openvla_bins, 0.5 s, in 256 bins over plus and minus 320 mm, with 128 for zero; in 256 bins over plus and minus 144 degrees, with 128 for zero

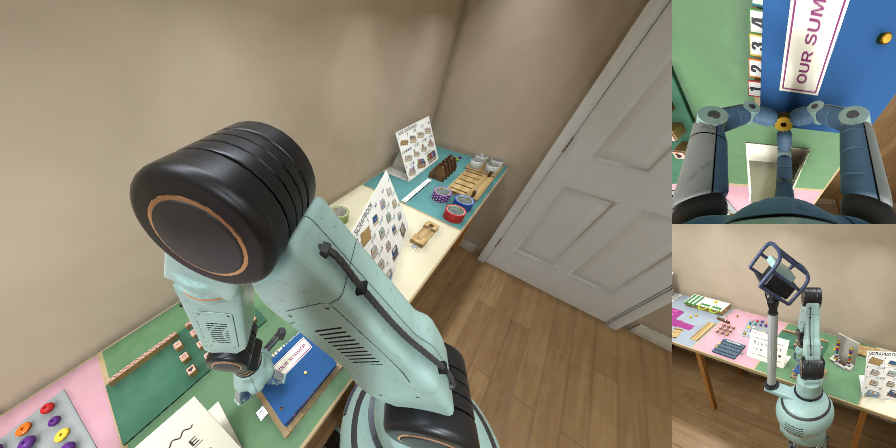R -189 405 579, -1 74 67, 41 62 -67, 17, tips 0 -17 131, 14 8 131, -15 9 132. Base. Camera 741, 0 -74 -67

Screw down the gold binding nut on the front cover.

128 128 128 128 168 164 4 128 128 128 127 128 128 129 127 127 128 128 128
